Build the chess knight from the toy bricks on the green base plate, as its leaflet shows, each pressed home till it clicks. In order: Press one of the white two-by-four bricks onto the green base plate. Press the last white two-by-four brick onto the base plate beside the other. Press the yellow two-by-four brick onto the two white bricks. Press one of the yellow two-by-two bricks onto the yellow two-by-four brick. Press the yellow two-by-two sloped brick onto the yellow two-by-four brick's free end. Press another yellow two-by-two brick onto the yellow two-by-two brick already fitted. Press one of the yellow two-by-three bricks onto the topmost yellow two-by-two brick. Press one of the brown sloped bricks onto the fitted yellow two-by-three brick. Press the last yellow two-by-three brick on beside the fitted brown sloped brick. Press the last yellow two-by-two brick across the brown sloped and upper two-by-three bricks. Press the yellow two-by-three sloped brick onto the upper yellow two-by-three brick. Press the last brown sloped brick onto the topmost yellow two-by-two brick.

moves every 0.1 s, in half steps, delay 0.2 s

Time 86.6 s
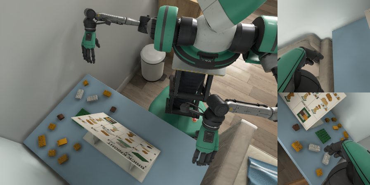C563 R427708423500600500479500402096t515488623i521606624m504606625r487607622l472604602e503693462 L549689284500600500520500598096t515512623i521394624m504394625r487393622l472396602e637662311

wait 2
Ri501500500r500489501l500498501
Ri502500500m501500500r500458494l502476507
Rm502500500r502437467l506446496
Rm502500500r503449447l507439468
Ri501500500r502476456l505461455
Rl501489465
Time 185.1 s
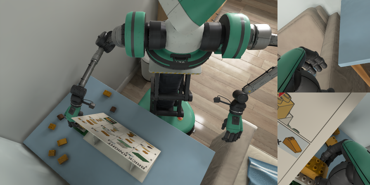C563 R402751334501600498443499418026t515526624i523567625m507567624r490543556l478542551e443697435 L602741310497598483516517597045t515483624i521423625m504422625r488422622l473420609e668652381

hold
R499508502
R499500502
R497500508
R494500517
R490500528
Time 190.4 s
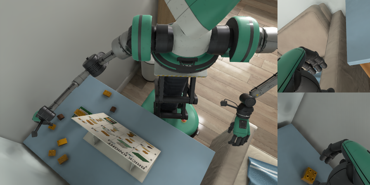C563 R356746331501600500405501532046t515516624i523577626m507577625r490541565l478540559e434692389 L611741304497599483516517597045t515483624i521423625m504422625r488422622l473420609e677652375

R477500517 B507512501
R479500516 B506510501
R483498511 B505509500
R488502510 B504507500
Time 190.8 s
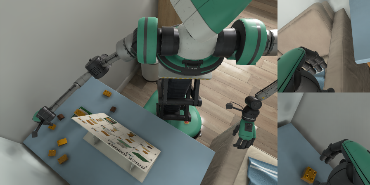C563 R356746330500600500406500533046t515516624i523577626m507577625r490541565l478540559e438690385 L616741301497599483515517597045t515483624i521423625m504422625r488422622l473420609e682652372

R491500507 B503505500
R494500504
hold
hold
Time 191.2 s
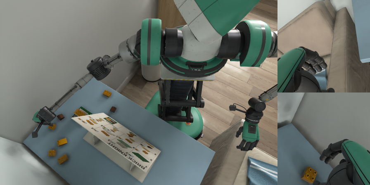C563 R356746331500600500406500533046t515516624i523577626m507577625r490541565l478540559e440689383 L619741299497599483515517597045t515483624i521423625m504422625r488422622l473420609e684652370

hold
hold
hold
R500516500
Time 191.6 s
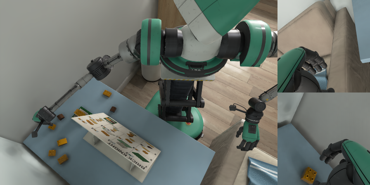C563 R356746331500600500406500533046t515516624i523577626m507577625r490541565l478540559e440689383 L619741299497599483515517597045t515483624i521423625m504422625r488422622l473420609e684652371

R499536502
R501554503
R501560503t500503500i501497500m500498500
R502552501t500508500i501491500m500492500
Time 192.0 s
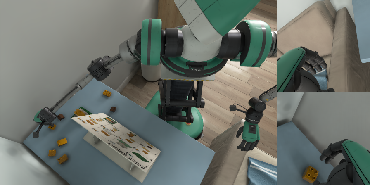C563 R356751331500600500406500533046t515516624i523577626m507577625r490541565l478540559e441691382 L619741299497599483515517597045t515483624i521423625m504422625r488422622l473420609e684652371

R502536501t500512500i500488500m500488500
R500516500t500511500i500489500m500488500
Rt500508500m500495500
R502502501t500504499i499497499m499499499
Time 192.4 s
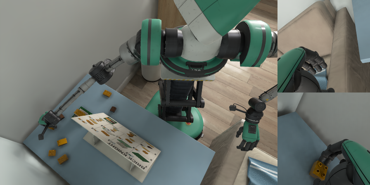C563 R356761331500600500406500533029t515524624i524568626m507568625r490541566l478540559e442692378 L619741299497599483515517597045t515483624i521423625m504422625r488422622l473420609e684652370

Rt501516495i498492497m499494497r500500498l501500498
Rt503527491i498486495m499488495r500500497
Rt503528490i498485495m499487495l501500497
R500496500t503529490i498483495m499485495r500500497
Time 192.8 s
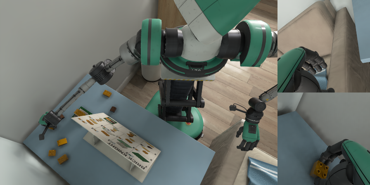C563 R356761331500600500406500533027t515525624i523567626m506567625r490541564l479540558e443692378 L619741299497599483515517597045t515483624i521423625m504422625r488422622l473420609e684652371

R500478500r500500497l500500498
R501454503l500500498
R515428516i498484495r500500497l500500498
R533414531500496500500
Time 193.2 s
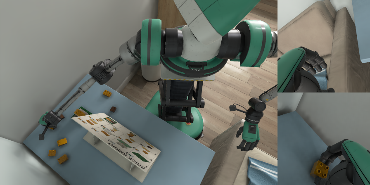C563 R357758331500600500406500533026t515525624i524566626m506566625r490541561l479540555e442692381 L619741299497599483515517597045t515483624i521423625m504422625r488422622l473420609e684652370

R545430535500474500500m500487494r500501497l500501498
R545454533500446500500
R540474525501428498500
R533482516501420498500r499501499l500501498
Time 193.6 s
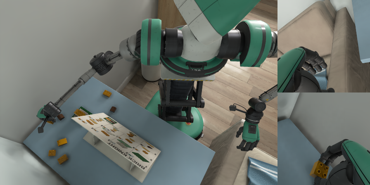C563 R364744337499600500402499521026t515525624i523566626m506566625r490541558l479540553e444692402 L619741299497599483515517597045t515483624i521423625m504422625r488422622l473420609e684652371

R530488511500418500500e519484573
R533490510500418500500
R535490510500418500500r500501499
R540490508500422500500
